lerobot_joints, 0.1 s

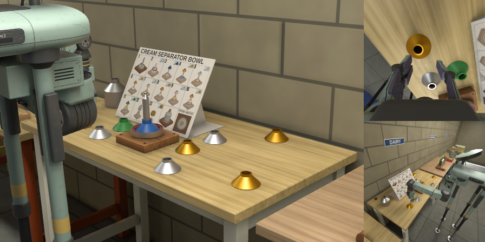R joints -105 100 83 91 79 97 123, 509 462 90, 0 -1 -100, 94 -34 0, 58. Torso joints 602. Base. Camera -404 -1318 645, 58 75 -31, 79 -62 -3
{"j1.pos": -104.9, "j2.pos": 100.3, "j3.pos": 83.3, "j4.pos": 90.9, "j5.pos": 79.0, "j6.pos": 96.5, "j7.pos": 122.8, "grip.pos": 48, "t1.pos": 602.2, "forward.pos": 0.0, "left.pos": 0.0, "turn_left.pos": 0.0}

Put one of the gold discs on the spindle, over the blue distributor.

{"j1.pos": -104.9, "j2.pos": 99.2, "j3.pos": 84.6, "j4.pos": 87.2, "j5.pos": 80.9, "j6.pos": 95.7, "j7.pos": 126.8, "grip.pos": 48, "t1.pos": 602.3, "forward.pos": 0.0, "left.pos": 0.0, "turn_left.pos": 0.0}
